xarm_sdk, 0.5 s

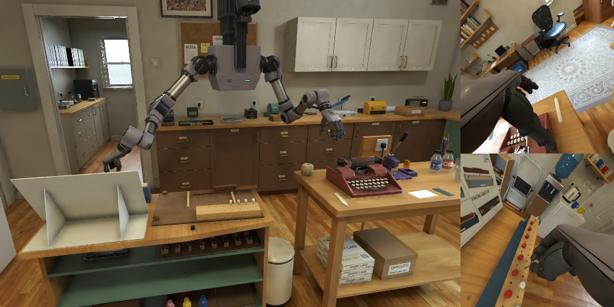R 308 -733 981, 0 0 -100, -34 -94 0, 3, tips 15 38 124, 21 55 125, 5 56 125, -12 42 56, -28 40 51. L 488 350 1126, 0 0 -100, -100 0 0, 96, tips 15 12 123, 26 -105 124, 5 -106 125, -16 -106 122, -40 -102 103. Base. Camera 1654 -631 1478, -90 33 -30, 35 94 -1
right.set_servo_cartesian([308.4, -732.7, 981.5, -179.9, -0.1, -20.0])
right.set_gripper_position(27)
right.move_thumb(15.4, 37.5, 123.6)
right.move_index(21.1, 54.6, 125.1)
right.move_middle(5.0, 56.5, 124.7)
right.move_ring(-11.7, 42.3, 55.9)
right.move_little(-27.7, 39.8, 50.9)
left.set_servo_cartesian([488.1, 350.5, 1125.5, -179.9, 0.0, -90.0])
left.set_gripper_position(850)
left.move_thumb(15.0, 12.0, 123.1)
left.move_index(25.9, -105.4, 124.4)
left.move_middle(5.0, -106.2, 125.3)
left.move_ring(-16.1, -106.4, 121.7)
left.move_little(-39.7, -102.0, 103.2)
base.move(0.0, 0.0, 0.0)

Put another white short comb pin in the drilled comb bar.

right.set_servo_cartesian([309.9, -732.4, 965.8, -181.0, 1.3, -20.0])
right.set_gripper_position(0)
right.move_thumb(16.1, 48.3, 119.8)
right.move_index(20.1, 48.8, 123.0)
right.move_middle(5.0, 50.6, 121.9)
right.move_ring(-11.6, 42.3, 55.8)
right.move_little(-27.5, 39.9, 50.9)
left.set_servo_cartesian([488.1, 350.3, 1125.5, -179.9, -0.1, -90.0])
base.move(-0.1, 0.0, 0.0)
